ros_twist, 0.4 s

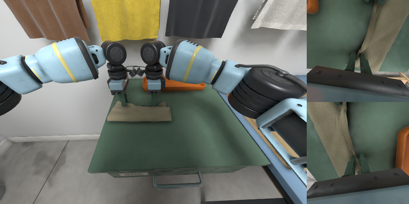R 573 -3 821, -17 0 -99, 99 3 -17, 15. L 573 132 822, -15 -1 -99, -99 -1 15, 15. Base. Head 0 45. Camera 241 0 1155, 71 0 -71, 0 -100 0

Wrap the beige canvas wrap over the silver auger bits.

right_twist: {linear: {x: 0.021, y: 0.001, z: -0.005}, angular: {x: 0.00, y: -0.21, z: 0.00}}
right_gripper: {position: 0.022}
left_twist: {linear: {x: 0.018, y: 0.000, z: -0.005}, angular: {x: 0.00, y: -0.21, z: 0.00}}
left_gripper: {position: 0.022}
cmd_vel: {linear: {x: 0.000, y: 0.000}, angular: {z: 0.000}}
head: {pan: 0.00, tilt: 0.00}
